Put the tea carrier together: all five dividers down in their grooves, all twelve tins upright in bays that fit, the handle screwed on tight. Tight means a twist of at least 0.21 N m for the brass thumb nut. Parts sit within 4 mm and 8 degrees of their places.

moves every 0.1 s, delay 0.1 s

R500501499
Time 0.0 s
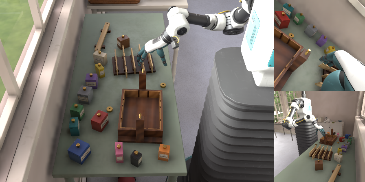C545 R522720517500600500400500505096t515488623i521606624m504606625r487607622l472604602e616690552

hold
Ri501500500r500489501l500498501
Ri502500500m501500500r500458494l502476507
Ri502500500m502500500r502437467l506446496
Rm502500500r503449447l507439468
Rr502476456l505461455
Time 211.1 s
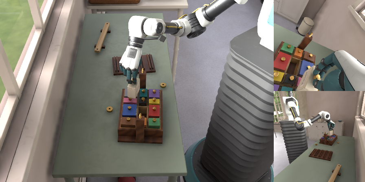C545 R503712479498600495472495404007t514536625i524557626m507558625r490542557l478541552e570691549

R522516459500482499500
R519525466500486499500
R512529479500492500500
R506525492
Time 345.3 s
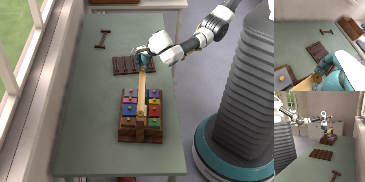C545 R511714503500600500450500587023t513527624i523565625m506565625r490542556l478541551e588680527

R501500500500461500500t502496500i500505500m500506500r500499504l500500503
R502501500500452500500t502499500m500503500l500499503
R502501501500447501500r499499506l501499506
R502500501500445501500m500499500
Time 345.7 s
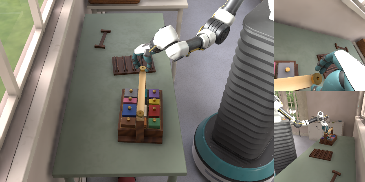C545 R511714503501600500416501554033t514523624i523570625m507571625r491541560l478541554e594690536

R501500500500445501500r500500504
R501500500500444500500r500500502l500500502
R501501500500444500500r500500502
R501500500499444500500
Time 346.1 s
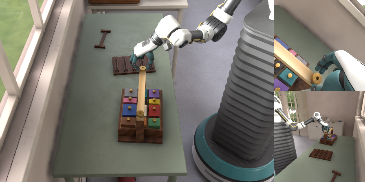C545 R511714503500600501401500483032t515523624i523571625m507570625r490540565l479539559e594696553

R502500499499445499500
R502500500499447499500
R501500500499454499500
R500500500499464499500
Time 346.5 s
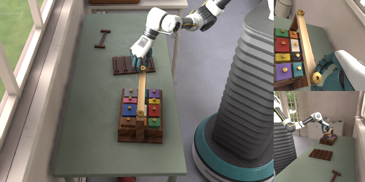C545 R511714503499600501439500421032t515523624i523571625m507570625r490540566l479539559e584692569

R501499499499475499500t500504500i500496500m500495500
R501500500500487499500
R501500501500496500500t500504500i500496500m500495500
R501500500500501500500t500499500i500496500m500495500
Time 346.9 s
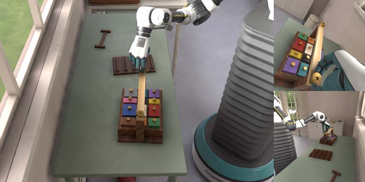C545 R511714503500600500472500404027t515525624i523568625m507567625r490540566l479539559e578687571

Rt500498500i500496500m500495500
R501501500500502500500i500496500m500499500
R501501500500503500500i500495500
R502501501500508500500t501507499i500498499m499496498
